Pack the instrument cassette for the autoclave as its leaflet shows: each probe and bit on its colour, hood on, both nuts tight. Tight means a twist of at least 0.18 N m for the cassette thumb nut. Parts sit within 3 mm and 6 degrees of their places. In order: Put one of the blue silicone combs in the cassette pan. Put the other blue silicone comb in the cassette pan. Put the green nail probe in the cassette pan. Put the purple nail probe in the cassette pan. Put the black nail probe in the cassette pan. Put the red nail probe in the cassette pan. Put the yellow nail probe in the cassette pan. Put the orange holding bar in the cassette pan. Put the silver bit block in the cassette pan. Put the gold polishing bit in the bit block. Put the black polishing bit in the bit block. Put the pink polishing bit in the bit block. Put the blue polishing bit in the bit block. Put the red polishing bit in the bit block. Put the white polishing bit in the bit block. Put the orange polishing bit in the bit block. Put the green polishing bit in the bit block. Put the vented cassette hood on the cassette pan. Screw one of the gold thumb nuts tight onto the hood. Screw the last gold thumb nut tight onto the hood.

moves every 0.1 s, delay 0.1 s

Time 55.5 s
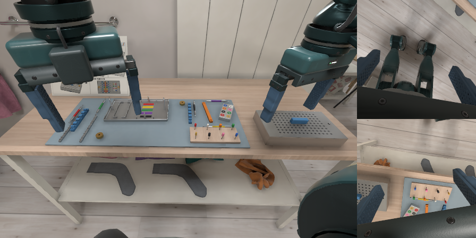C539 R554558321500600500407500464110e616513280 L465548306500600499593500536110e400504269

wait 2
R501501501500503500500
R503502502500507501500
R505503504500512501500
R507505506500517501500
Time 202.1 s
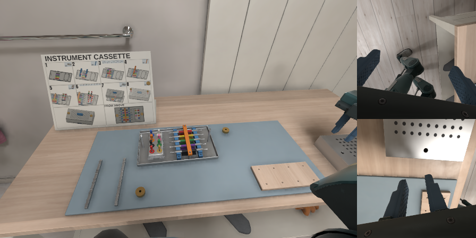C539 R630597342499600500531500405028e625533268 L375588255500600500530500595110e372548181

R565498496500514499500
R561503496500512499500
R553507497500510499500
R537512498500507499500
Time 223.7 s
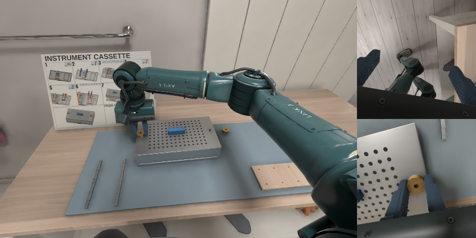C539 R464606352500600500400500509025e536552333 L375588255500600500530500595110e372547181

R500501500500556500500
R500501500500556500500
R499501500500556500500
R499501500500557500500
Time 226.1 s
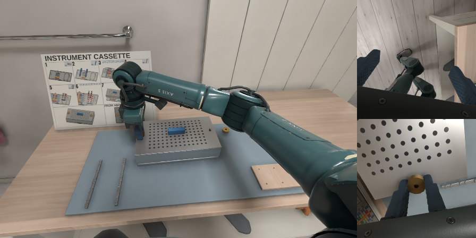C539 R464606352500600500506500400025e535563331 L375587255500600500530500595110e372547181

R501501501500500500510
R501501501500500500508
hold
R500500499
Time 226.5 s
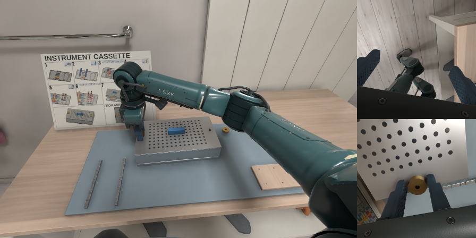C539 R464606352500600500506500400033e535563330 L375587255500600500530500595110e372547181

R500500499500495500500
R500500500500476500500
R500500500500455500500
R500500500500446500500
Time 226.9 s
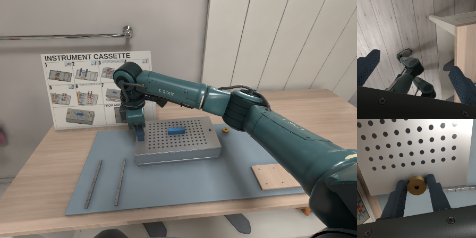C539 R464607352500600500541500409033e535561331 L375587255500600500530500595110e372547181

R500499500500445500500
R500499500500445500500
R499500500500444500500
R499500500500443500500
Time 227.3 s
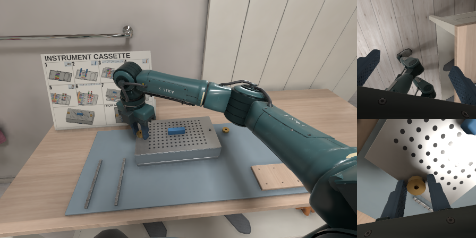C539 R464606352500600500595500469033e536559332 L375587255500600500530500595110e372547181

R500500500500444500500
R500500500500445500500
R500499500500444500500
R500499500500444500500
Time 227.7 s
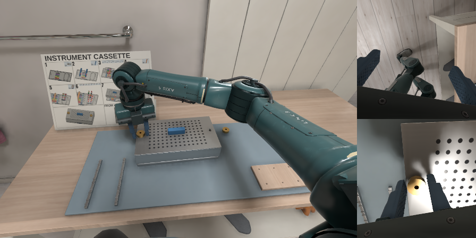C539 R464606352501600500586499551033e536556332 L375587255500600500530500595110e372547181

R500500500499444500500
R500500500499444500500
R500500500500444501500
R500500500500444501500
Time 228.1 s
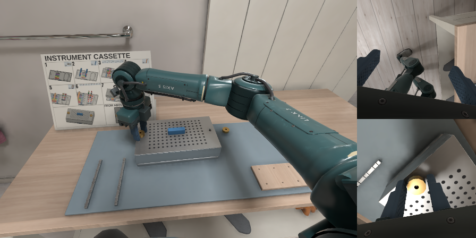C539 R464606352500600500519500598033e536554332 L375587255500600500530500595110e372547181

R500500501500445500500
R500500501500444500500
R500500500500444500500
R500500500500445500500
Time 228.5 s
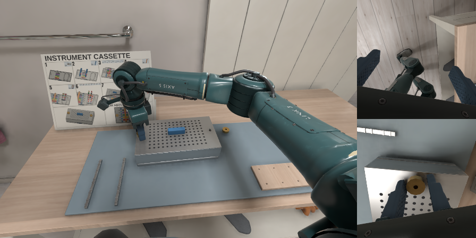C539 R464606352500600500439500579033e536553333 L375587255500600500530500595110e372547181

R500500500500444500500
R500500500500444500500
R500500500500444500500
R500500500500445500500
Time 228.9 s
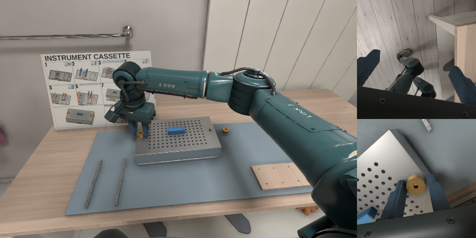C539 R464606352500600500400500507033e536551333 L375587255500600500530500595110e372547181

R500500500500445500500
R500499500500444500500
R500499500500448500467
R500500500500467500500
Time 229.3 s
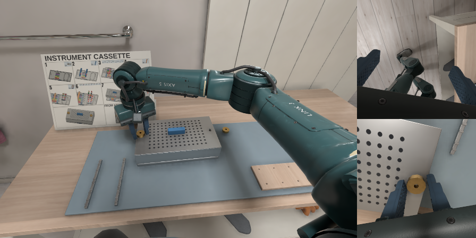C539 R464606352500600500427500432030e537550333 L375587255500600500530500595110e372547181

R500501500500488500500
hold
R501500500500504499500
R501501500500524499500
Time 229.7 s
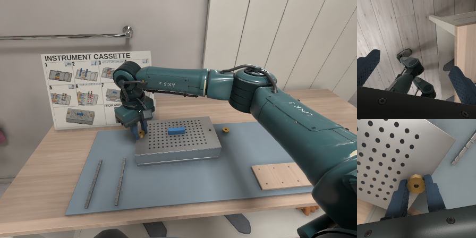C539 R464606352500600500433500426025e537550333 L375587255500600500530500595110e372547181

R501501500500545500500
R500501500500554500500
R500501500500555500500e501506499
R500501500500556500500
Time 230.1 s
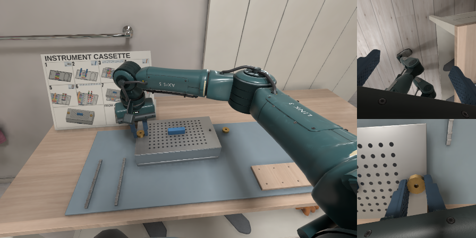C539 R464606352500600500400500491025e536551333 L375587255500600500530500595110e372547181

R500501500500557500500
R500501500500556500500
R500501500500555500500
R499501500500556500500
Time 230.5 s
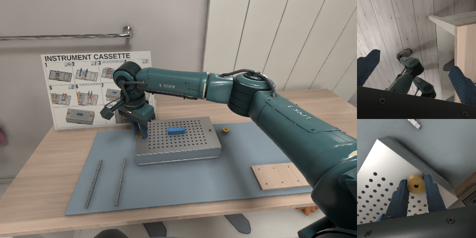C539 R464606352500600500427500569025e537553333 L375587255500600500530500595110e372547181

R499501500500556500500
R499501500500556500500
R499501500500556500500
R499501500500556500500
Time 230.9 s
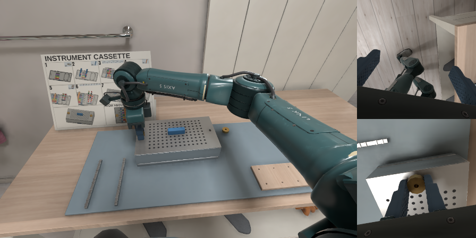C539 R464606352500600500504500600025e536554333 L375587255500600500530500595110e372547181

R499501501500556500500
R499501501500556500500
R499501501500556500500
R499501501500556500500e499509498
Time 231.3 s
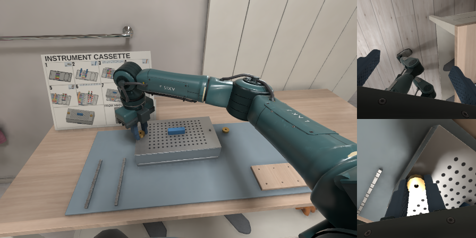C539 R464606352500600500577500564025e536556332 L375587255500600500530500595110e372547181

R499501501500556500500
R499501502500556500500
R500501502500556500500
R500501502500556500500
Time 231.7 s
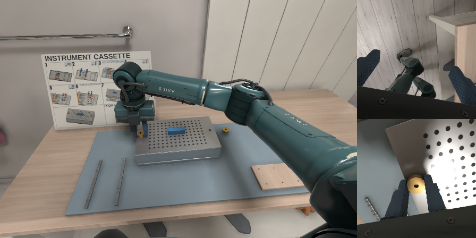C539 R464606352500600500599500485025e536559332 L375587255500600500530500595110e372547181

R500501502500556500500
R500501501500557500500
R501501501500556500500
R501502501500556499500
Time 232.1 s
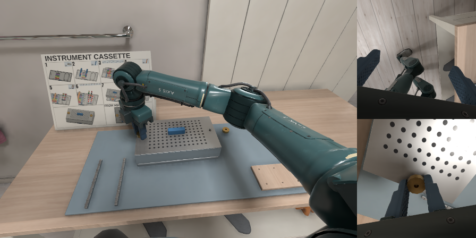C539 R464606352500600500554500416025e535561331 L375587255500600500530500595110e373547181

R501502501500552499500
R501502501500533500500
R501502501500512500500
hold
